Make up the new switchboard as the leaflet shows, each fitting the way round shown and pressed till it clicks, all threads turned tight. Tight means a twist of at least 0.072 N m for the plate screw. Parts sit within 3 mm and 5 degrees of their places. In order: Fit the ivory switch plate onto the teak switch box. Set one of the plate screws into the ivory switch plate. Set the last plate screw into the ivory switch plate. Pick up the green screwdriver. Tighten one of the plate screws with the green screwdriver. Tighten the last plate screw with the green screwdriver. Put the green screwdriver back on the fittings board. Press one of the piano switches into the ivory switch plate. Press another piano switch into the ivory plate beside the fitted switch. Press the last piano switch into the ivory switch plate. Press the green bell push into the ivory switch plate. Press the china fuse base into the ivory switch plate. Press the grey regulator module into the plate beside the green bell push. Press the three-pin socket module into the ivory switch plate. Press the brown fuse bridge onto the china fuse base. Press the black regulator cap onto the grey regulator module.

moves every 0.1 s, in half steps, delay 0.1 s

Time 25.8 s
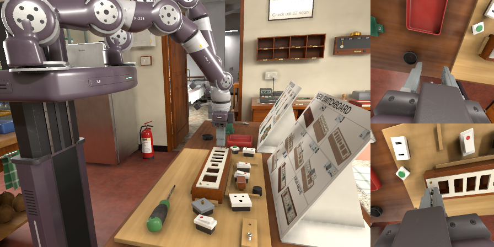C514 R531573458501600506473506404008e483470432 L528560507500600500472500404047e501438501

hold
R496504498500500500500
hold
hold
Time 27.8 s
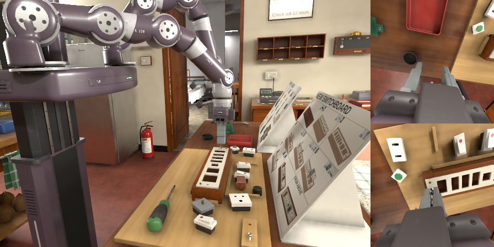C514 R531572458497599490473489404008e482478435 L528560507500600500472500404047e501438501

R498502504503500498500
R498502501510500497500
R498502497516500496500
R496500493518500495500
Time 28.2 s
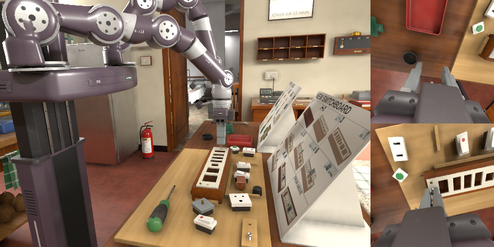C514 R531573458499600494473494404008e482474434 L528561507500600500472500404047e501438501

R496502493511500496500
R495504496
R496504498
hold
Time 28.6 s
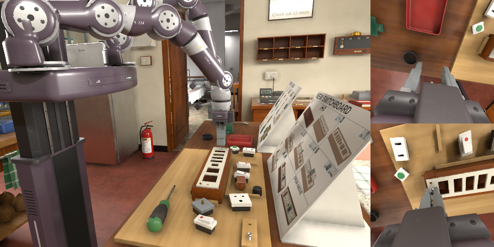C514 R531573458501600501473502404008e483471433 L528560507500600500472500404047e501438501

hold
hold
R496496498509500500500
R495486498514500497500
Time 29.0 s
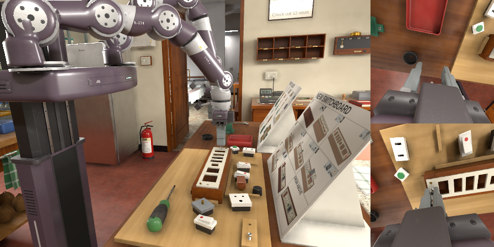C514 R531573458501600502473502404008e483471433 L528560507500600500472500404047e501438501

R496476498516500496500
R495476498514500497500
R495484498508500498500
hold
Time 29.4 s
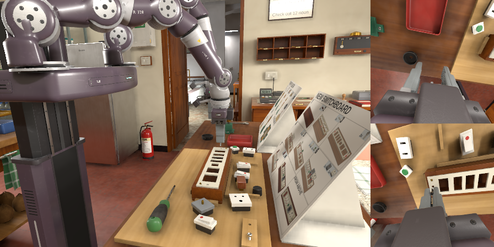C514 R530569458504599513473514405008e484463429 L528560507500600500472500404047e501438501

R499498498
hold
R499500498
R498506501504500500500
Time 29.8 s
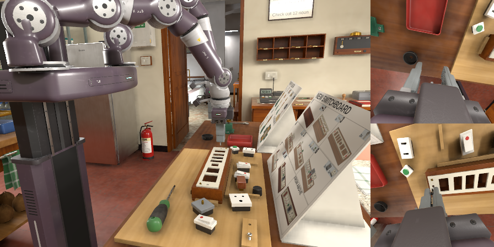C514 R531569458504599513473513405008e484463429 L528560507500600500472500404047e501438501

R498514504506500499500
R498514501
R496508498
R497502495502500499500
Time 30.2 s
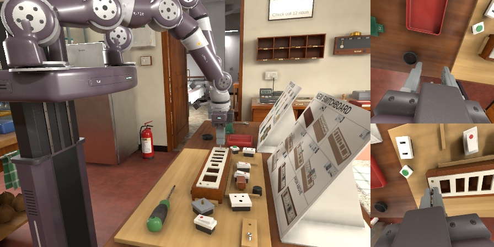C514 R531572458504599515473516405008e484465429 L528560507500600500472500404047e501438501

hold
R494502494497500502500
R495502496492500502500
R498502501486500503500
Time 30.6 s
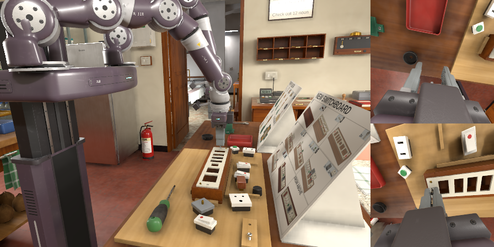C514 R530573457504599514473515405008e484466429 L528560507500600500472500404047e501438501

R500502504482500505500
R499502503486500503500
R497504499
hold
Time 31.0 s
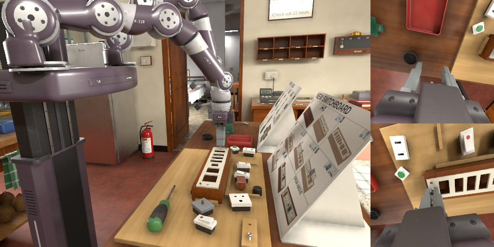C514 R531574458501600504473504404008e483471432 L528560507500600500472500404047e501438501

hold
hold
hold
R497502499
R497508499
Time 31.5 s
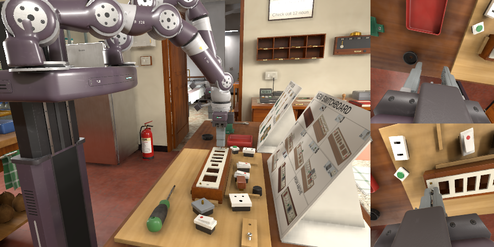C514 R531574458501600504473504404008e483471432 L528560507500600500472500404047e501438501

R499510498
R499510498
hold
R496500498502500499515 L495496496
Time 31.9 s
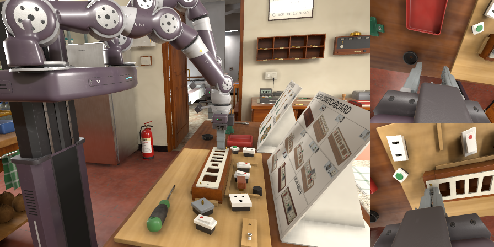C514 R531576458501600504473504404008e483474432 L528560507500600500472500404047e501438501

L492488477
R496496498500500500500 L488480454
R497476490 L483468425
R498462476 L478458404
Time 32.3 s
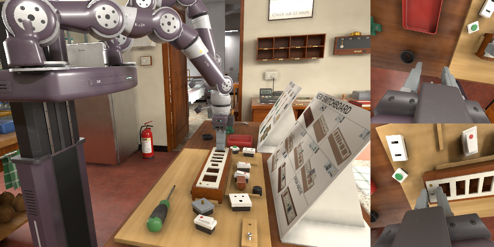C514 R531576458501600504473504404023e484471431 L527558500500600500472500404047e499434494

R497470437 L473454396
R494488400 L472456394
R494498384498500501503 L473458396497498499500
R495504381 L476460405
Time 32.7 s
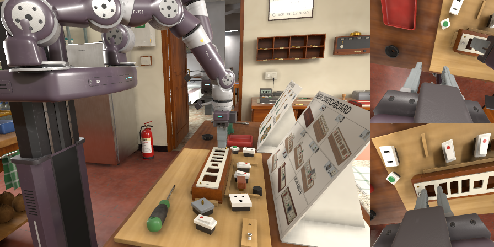C514 R531571445501600505473505404023e486463425 L522549481500600501472501404047e495427483

R496506383 L483470429
R496506383497500499500 L488480454
R496504383 L493488476
R496504383497500502503
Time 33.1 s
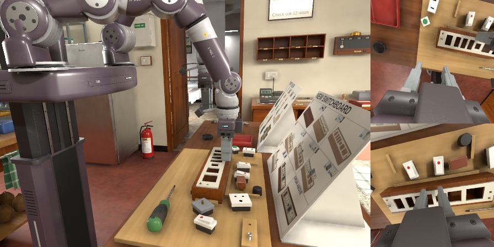C514 R530573419501600504473504404026e489460410 L518543465501600500473501404047e489422473

R496506380
R496506380
R496506380497500499500
R496506380
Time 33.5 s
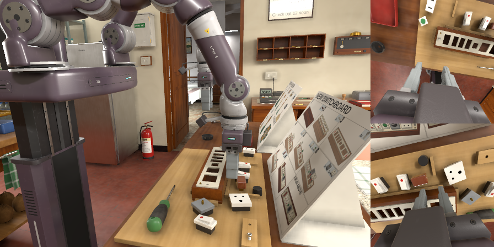C514 R529574390500600503473503404029e490460389 L518543464500600500473500404047e489422473

R496506380
R497506382497500499503
R496506387496500500500
R496504396
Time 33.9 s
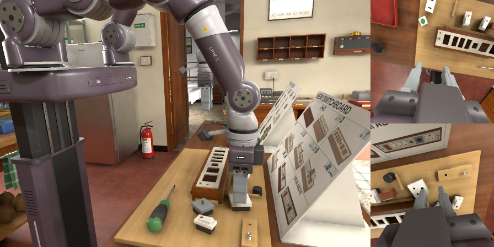C514 R529576365500600502473502404032e487464373 L518543464500600500473500404047e488422473

R497504421
R498502448
R500500475
R499498494
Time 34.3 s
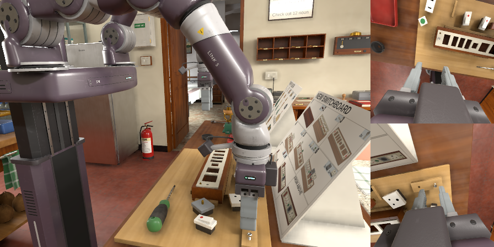C514 R529577350500600501473501404032e485467367 L518543464500600500473500404047e488422473

hold
hold
hold
hold
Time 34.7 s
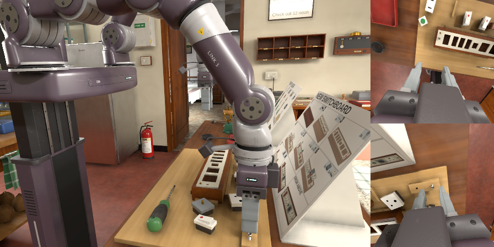C514 R529577349500600500473500404032e485468366 L518543464500600500473500404047e489422473

R499498503
R500498504
hold
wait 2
R497512499500500500489
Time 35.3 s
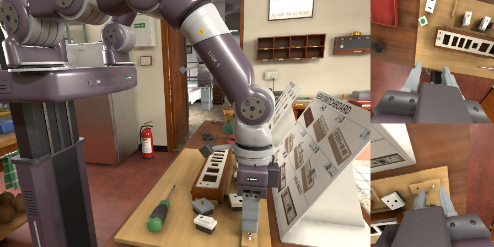C514 R529577350500600500473500404032e485468367 L518543464500600500473500404047e489422473

R498526497500502500488
R498530497
R499526498
R498514501
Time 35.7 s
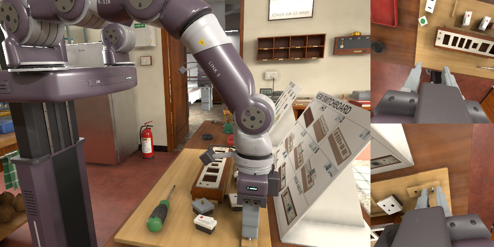C514 R529582349500600501472501404020e486474366 L518543464500600500473500404047e489422473

hold
hold
hold
R498498501500500500480
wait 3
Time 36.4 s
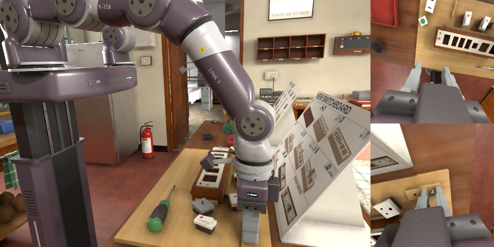C514 R529583349500600500472501404020e486475366 L518543464500600500473500404047e489422473

hold
hold
hold
hold
R498482501
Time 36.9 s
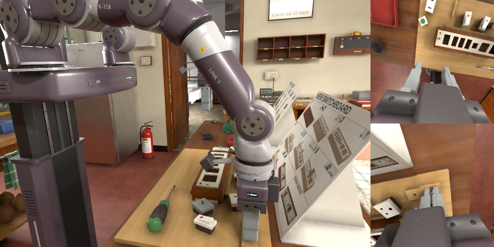C514 R529583349500600500472501404008e486475366 L518543464500600500473500404047e489422473

R497466502
R492458514498500501500
R484458532497498502500
R473464566494498501500
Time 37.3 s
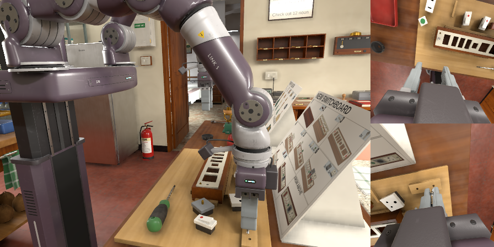C514 R528576352500600499473499404008e486465368 L518543464500600500473500404047e489422473

R460472596492500502500
R455474611493500504500
R454474613493500504500
R455476608493500504500
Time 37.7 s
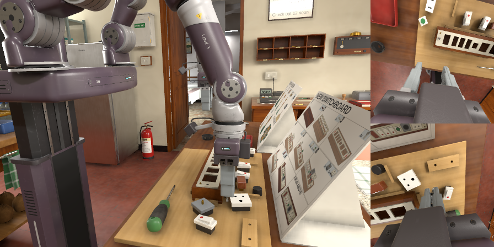C514 R519570374499600492473492404008e486452384 L518543464500600500473500404047e489422473

R458482597493500504500
R469494571495500503500
R480504541
R490506519
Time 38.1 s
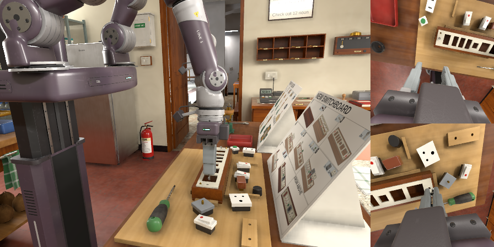C514 R513568389497599488473488404008e486448395 L518543464500600500473500404047e489422473

hold
R497498499
hold
R497500499
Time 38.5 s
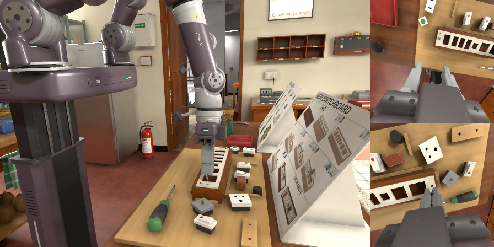C514 R512569391497599489473488404008e486449397 L518543464500600500473500404047e489422473

R497510499504500500500
R498518497508500498500
R498516497508500498500
R499508498
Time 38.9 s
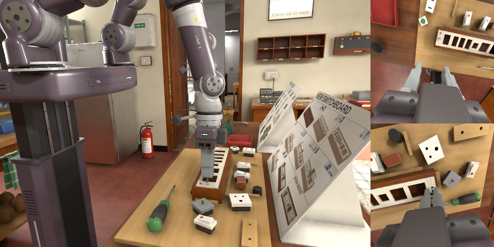C514 R512572390497600493473493404008e486451395 L518543464500600500473500404047e489422473

R499502503
hold
R498500504503500498500
R498502501508500498500
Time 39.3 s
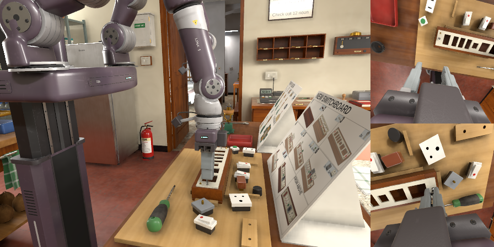C514 R512573391498600494473494404008e487451395 L518543464500600500473500404047e489422473

R496502498514500497500
R495504496518500495500
R497504495511500496500
R498504497
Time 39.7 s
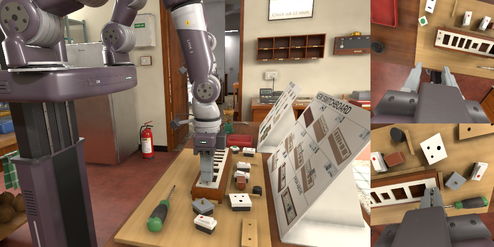C514 R512574390501600504473504404008e486452390 L518543464500600500473500404047e489422473

hold
R498500501500500500500
hold
hold
R497504499 L497500499
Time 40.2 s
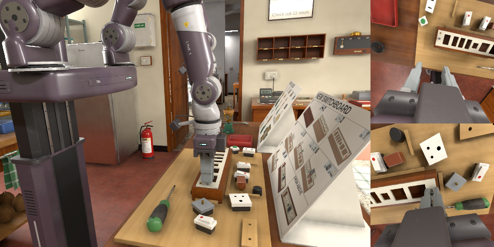C514 R512574390501600505473505404008e486452390 L518543464500600500473500404047e489422473

R498508501
R498510501
R498510501 L497498499
hold
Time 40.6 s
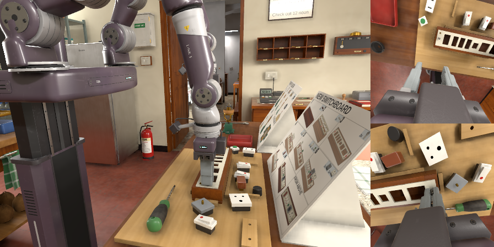C514 R512577390501600505473505404008e487454390 L518543464500600500473500404047e489422473

R497500499500500500515
hold
hold
hold
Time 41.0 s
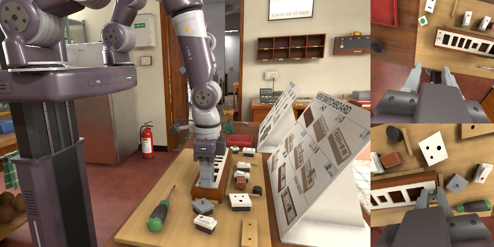C514 R512577390501600505473505404023e487455389 L518543464500600500473500404047e489422473

R498496501
R495480498500504500500
R488464495500514500506
R470470487498544501500
R449488479498576504506
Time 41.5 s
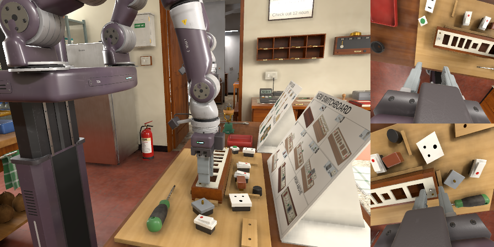C514 R510572389502600504464505407029e486451389 L518543464500600500473500404047e489422473

R438500475498590504500
R436504476498590504505
R438506475498590504500
R436508476498590504505
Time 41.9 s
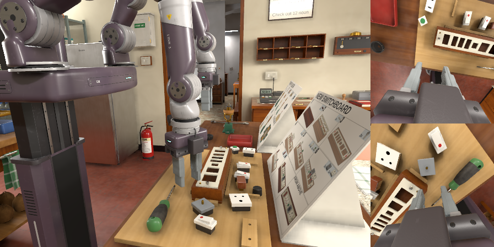C514 R496573383500600502410501456040e483447384 L518543464500600500473500404047e489422473

R439506477498586501500
R444506481497578499500
R454504487498558501500
R468502493498536501500
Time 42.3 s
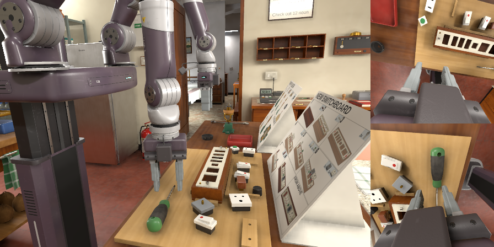C514 R485574379501600501401501512045e475448381 L518543464500600500473500404047e489422473

R484502495498516501500
hold
L500498500
hold
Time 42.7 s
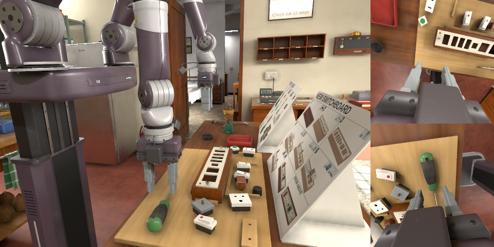C514 R484574378501600500402501520045e474448381 L518543464500600500473500404047e489422473

R497502502500500500496
R498514501
R497530499500500500497
R499538498
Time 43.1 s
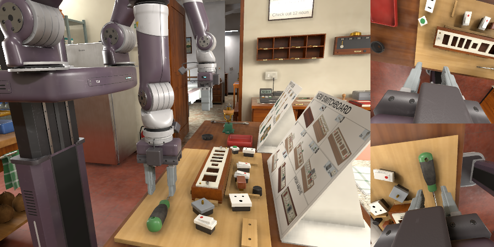C514 R483578378500600500402500520038e474452381 L518543464500600500473500404047e489422473

R499540498
R500536500
R498528501
R498514501
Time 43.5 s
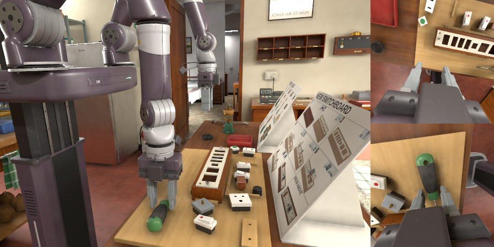C514 R484585378500600500402500520038e475459380 L518543464500600500473500404047e489422473

hold
R500498500500500500500
hold
hold
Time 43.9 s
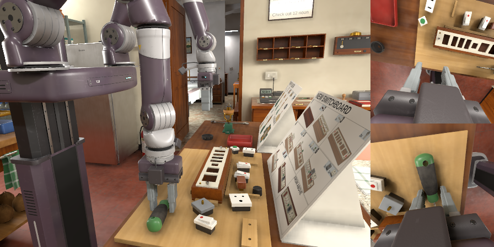C514 R484587378500600500402500520038e475461380 L518543464500600500473500404047e489422473

R497500499500500500462
hold
R497498502
hold
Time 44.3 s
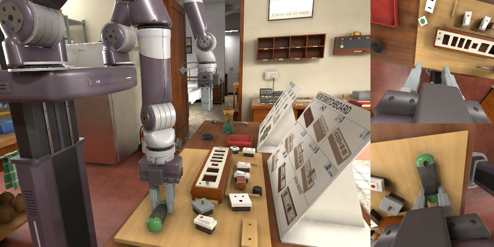C514 R484587378500600500402500520028e475461380 L518543464500600500473500404047e489422473

hold
hold
R498476501502498503500 L492494477494500517500
R498454501505494509500 L487490448486500531500
R504444507511470507500 L486486414475500537500
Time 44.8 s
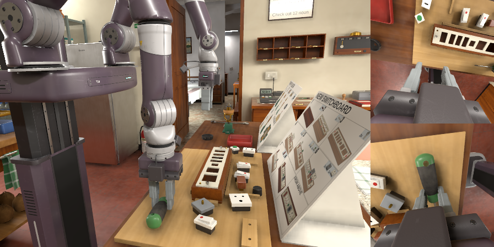C514 R484583378498600501402498518028e476459380 L517542461492600497474495404047e490422472

R511446515517446502500 L487480388463500537500
R514456517521432497500 L486474377455498530500
R514470517522428494500 L486472377451496523500
R514476517523428492500 L489472380446496514500
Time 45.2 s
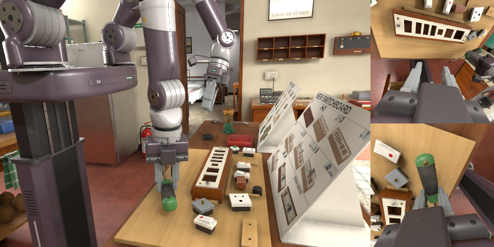C514 R487573382495599513405499470028e475448378 L514537434467589468480460410047e495429467

R517478518523430487500 L494474388446496506500
R519478517522430483500 L497480414451496498500
R519478517520430479500 L498486444458498491500
R518478520520432475500 L499490473474500491500
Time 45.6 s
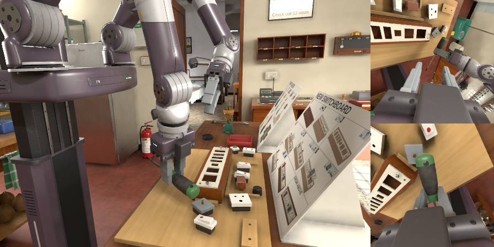C514 R491568385496596527434517427028e471448377 L514533415468573439482432429047e496433465

R518478520518432471500 L498494492
R519478517516432468500
R519478517516434463500
R521478516514434460500
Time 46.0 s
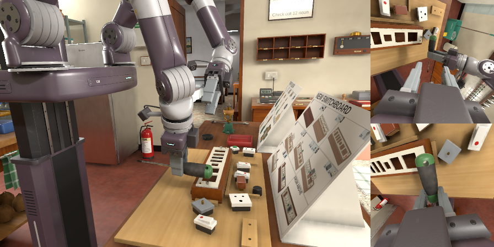C514 R496564389502592538484538409028e466448377 L514533414469570436480430432047e496434465

R521476516513434458500
R520476519511436455500
R520476519509438451500
R522476518506438446500
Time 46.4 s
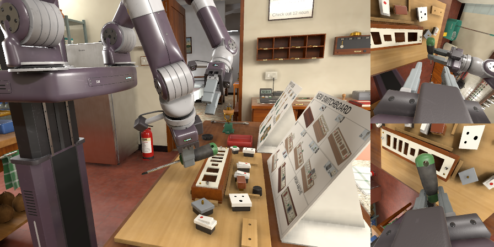C514 R500560392511588547535541416028e463449377 L514533413469570436480430432047e496434465

R521476516505438444500
R520478514502442443500
R518480515502448446500
R514482513499462454500e494506497 Le500502500
